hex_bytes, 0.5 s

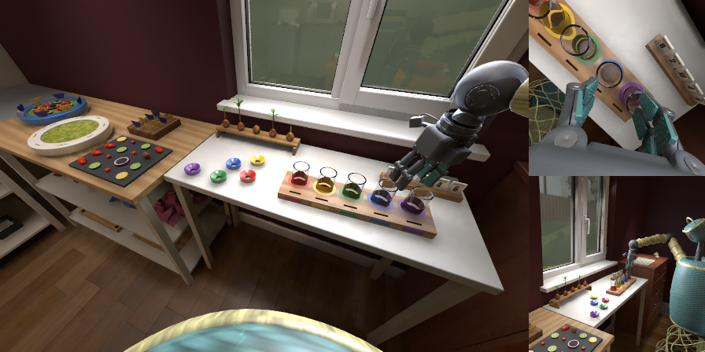R 380 351 385, -2 99 11, 99 0 15, 68. Base. Camera 1298, 0 67 75, 100 0 0

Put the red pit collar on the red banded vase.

ACD3027F280B7A36F7519800800800
